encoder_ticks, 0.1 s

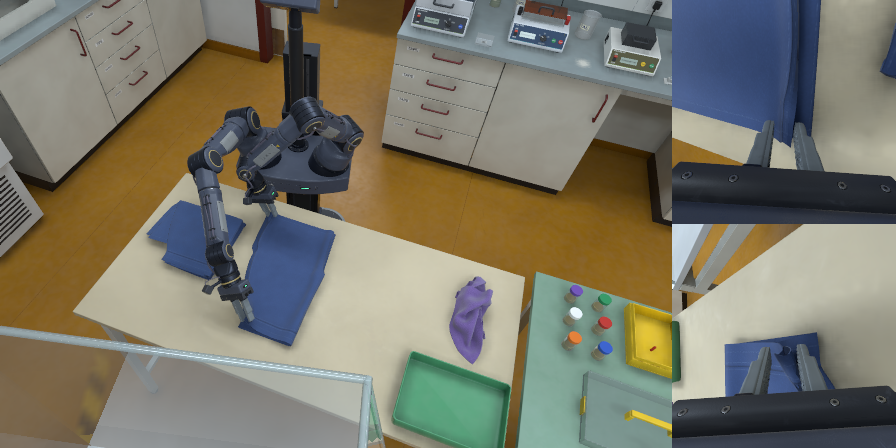R joints 1 74 16 45 -11 28 23, 782 -42 42, 55 44 -71, -19 -76 -62, 28. L joints -42 58 12 102 -45 62 72, 330 -49 32, 9 34 -93, -23 -91 -36, 22. Torso joints 484. Base. Camera 1479 257 1410, -63 -3 -77, -10 99 5
2063,2894,2232,2557,1922,2362,2313,28,1571,2705,2186,3206,1541,2757,2868,22,484,0,0,2048

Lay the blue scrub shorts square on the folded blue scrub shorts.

2064,2891,2233,2560,1923,2363,2313,50,1569,2706,2187,3203,1543,2760,2867,50,484,0,0,2048
